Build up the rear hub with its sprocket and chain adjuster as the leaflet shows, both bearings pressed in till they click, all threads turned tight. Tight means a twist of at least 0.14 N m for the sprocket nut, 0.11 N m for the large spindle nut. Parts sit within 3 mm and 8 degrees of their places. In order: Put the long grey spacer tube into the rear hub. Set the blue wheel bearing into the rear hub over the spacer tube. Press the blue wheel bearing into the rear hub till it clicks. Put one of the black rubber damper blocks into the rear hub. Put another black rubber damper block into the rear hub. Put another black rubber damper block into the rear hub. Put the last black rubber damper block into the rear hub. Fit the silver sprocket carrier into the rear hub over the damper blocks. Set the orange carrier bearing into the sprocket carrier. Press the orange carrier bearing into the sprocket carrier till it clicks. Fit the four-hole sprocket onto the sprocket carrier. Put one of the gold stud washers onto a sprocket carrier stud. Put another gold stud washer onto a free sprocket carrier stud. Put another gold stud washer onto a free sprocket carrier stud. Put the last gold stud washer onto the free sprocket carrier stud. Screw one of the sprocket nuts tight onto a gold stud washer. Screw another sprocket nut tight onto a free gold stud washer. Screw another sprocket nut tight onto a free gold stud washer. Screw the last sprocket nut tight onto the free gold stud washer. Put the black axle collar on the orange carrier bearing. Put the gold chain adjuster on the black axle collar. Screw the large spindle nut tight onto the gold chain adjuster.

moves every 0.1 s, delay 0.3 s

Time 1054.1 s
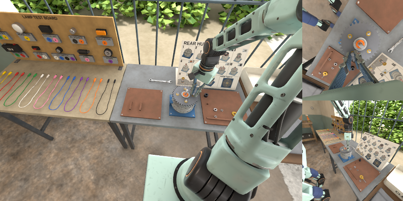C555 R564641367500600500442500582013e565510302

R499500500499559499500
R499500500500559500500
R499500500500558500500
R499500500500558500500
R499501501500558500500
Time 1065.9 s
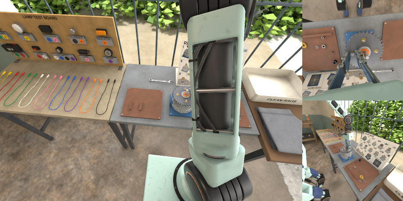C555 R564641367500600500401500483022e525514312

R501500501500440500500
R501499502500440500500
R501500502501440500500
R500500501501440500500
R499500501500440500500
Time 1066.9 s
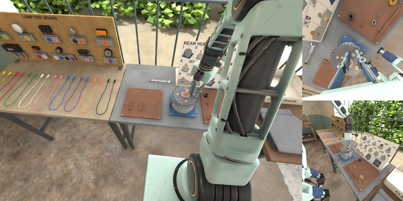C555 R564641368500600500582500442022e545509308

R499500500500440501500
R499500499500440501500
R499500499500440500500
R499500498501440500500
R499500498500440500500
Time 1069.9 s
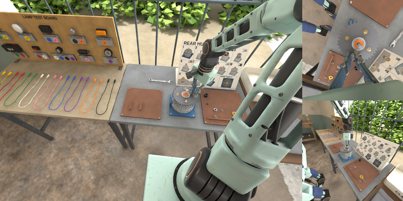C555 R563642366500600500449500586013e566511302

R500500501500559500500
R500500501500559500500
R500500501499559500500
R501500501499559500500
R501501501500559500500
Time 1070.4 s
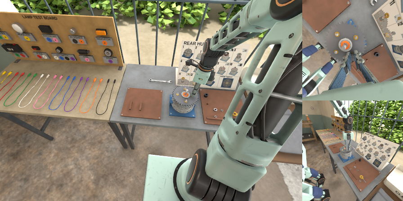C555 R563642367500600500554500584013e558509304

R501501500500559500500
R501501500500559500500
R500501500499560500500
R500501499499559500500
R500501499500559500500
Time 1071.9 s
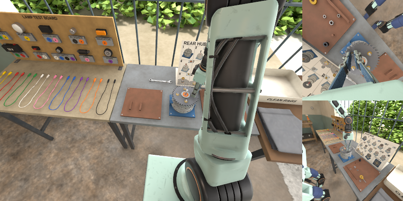C555 R564642366500600500424500435013e531512311

hold
hold
R498501500500499501505
hold
hold
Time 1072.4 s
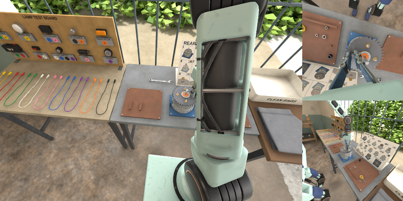C555 R564642366501600500408501460013e528512311

hold
R500501500499494500500
R502502500500474500500
R503502500500454500500
R503501500500446500500
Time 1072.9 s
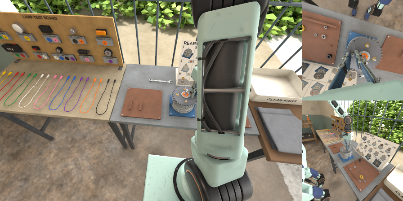C555 R564642366500600500410500456018e529512311

R503499503501444500500
R502499503501444500500
R501500502501444500500
R500500502501444500500
R500500502501444500500
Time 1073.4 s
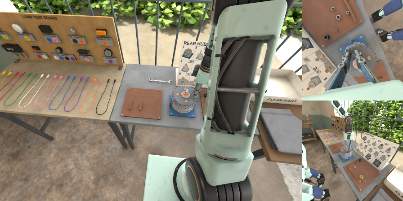C555 R565642367500600500484500401018e537511310

R500499503500444500500
R500499502500449500500
R500500501500469500500
R500501500500490500500
hold
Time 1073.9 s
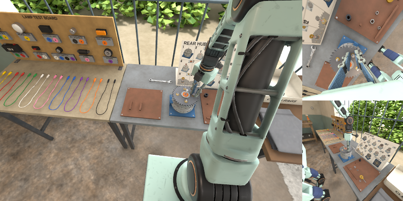C555 R565642368500600500570500428018e544510309

R500500500
R500500500500501500492
hold
hold
hold
hold
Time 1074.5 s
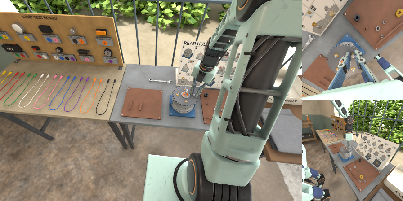C555 R565642368500600500581500442018e546510308

R500500500500500500496
R500500499500505500500
R501500499500525500500
R501500498500545500500
R501500497500554500500
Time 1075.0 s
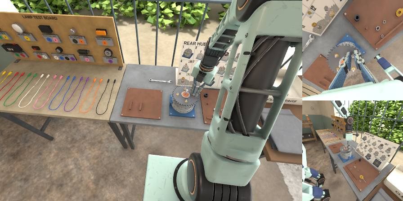C555 R565642368500600500581500441013e546510308

R500500497500556500500
R500500497499557500500
R499500498499556500500
R498501498499556500500
R497501498500556500500
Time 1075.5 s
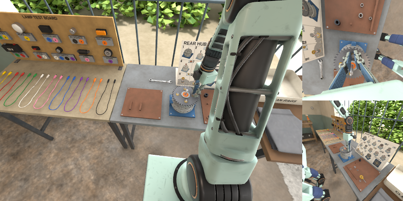C555 R566642367500600500507500400013e538510309

R497501498500556500500
R497501499499550500500
R498501500499530500500
hold
R499501501500501500500
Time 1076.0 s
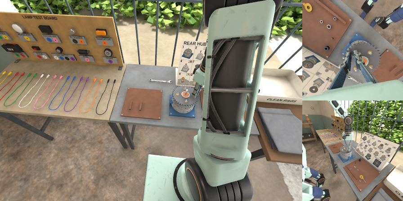C555 R565642366500600500417500444013e530512311

hold
R500500500500500500500
hold
hold
hold
R500500500500499500510
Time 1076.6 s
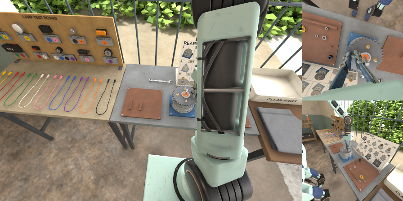C555 R565642365500600500408500460013e528512311

R500500500500499500505
hold
hold
R500500500500498500500
R501500501500479500500
R502500502500457500500
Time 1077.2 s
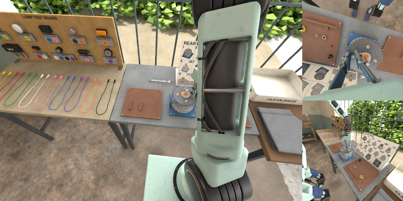C555 R565642365500600500409500459018e529512311

R502500502500446500500
R502500502501444500500
R501500503501444501500
R501500502500444500500
R500499503500445500500
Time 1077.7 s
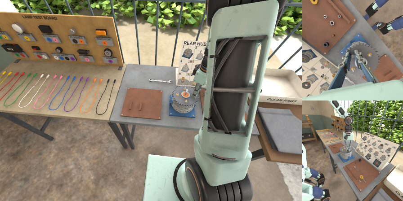C555 R565642366501600500460500408018e535511310

R499499503500445500500
R499500502501444500500
R499500502501447500500
R499500501500465500500
R500500501500487500500
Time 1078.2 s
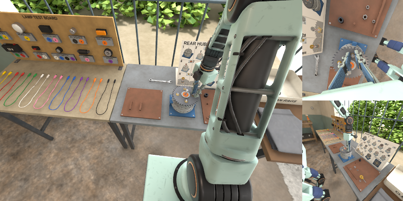C555 R565642368500600500550500413018e542510309

hold
hold
R500500499500500500492
hold
hold
hold
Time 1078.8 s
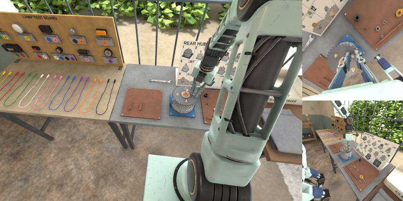C555 R565642368500600500581500442018e546510308

hold
R501500500499500500496
R501500500499503500500
R501500499500521500500
R502500498500543500500
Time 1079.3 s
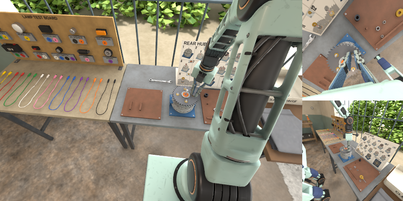C555 R565642368500600500581500442013e546510308

R502500497500554500500
R501500497500556500500
R500500497499556500500
R500500497499556500500
R499501497499556500500
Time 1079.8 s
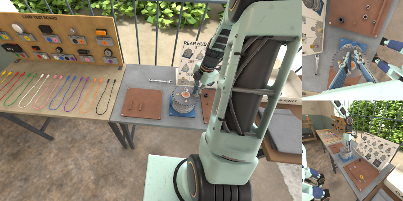C555 R566642367500600500532500405013e542510308

R498501497499556500500
R498501498499556500500
R497501498499553500500
R498501499499535500500
hold
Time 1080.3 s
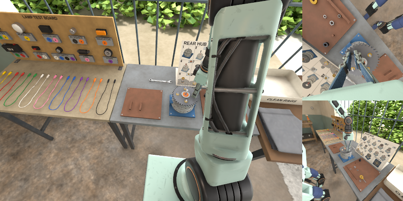C555 R565642366500600501426500433013e532511310

hold
hold
R499501500500500500510
R499501500500500500505
hold
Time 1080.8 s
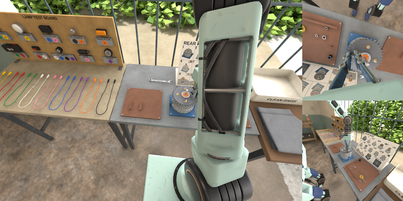C555 R565642365500600500409500459013e529512311

hold
hold
hold
R501499500500489500500
R502499501500468500500
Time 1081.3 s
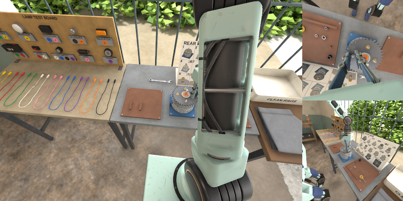C555 R565642365500600500409500459018e529512311

R503500502500451500500
R503500503501445500500
R501499503501444500500
R501499502501443500500
R500500502500443500500
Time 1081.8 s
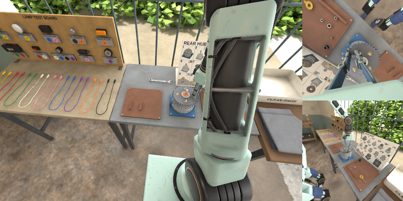C555 R566642366500600500450500413018e535511310

R500500503500444500500
R499500503500445500500
R499500502501444500500
R499499502501454500500
R499499501500477500500
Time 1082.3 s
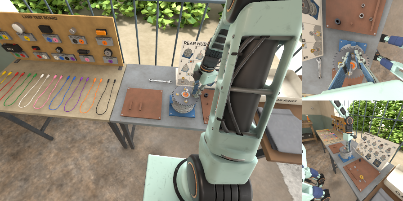C555 R566642367500600500541500409018e541510309

R499500500500494500500
R500501500
hold
R501500500500500500492
hold
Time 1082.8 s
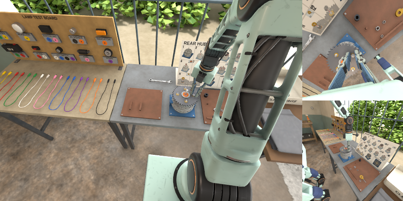C555 R565642368500600500581500442018e546510308

hold
hold
hold
R500500499500500500497
R501500499499511500497
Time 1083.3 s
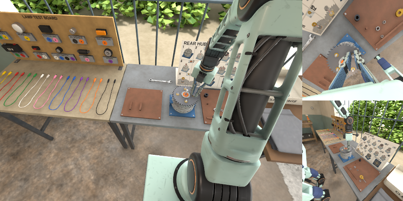C555 R565642368500600500581500442013e546510308

R501500498499533500505
R502500498500549500500
R501500497500555500500
R501500497499556500500
R500501497499556500500
R499501497499557500500
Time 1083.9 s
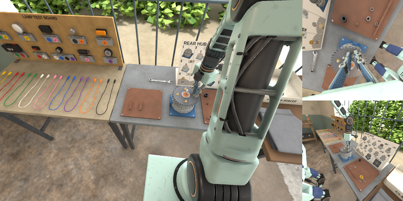C555 R566642367500600500532500405013e542510309

R499501498499556500500
R498501498499556500500
R497501498499556500500
R498501499499546500500
R499501500499523500500
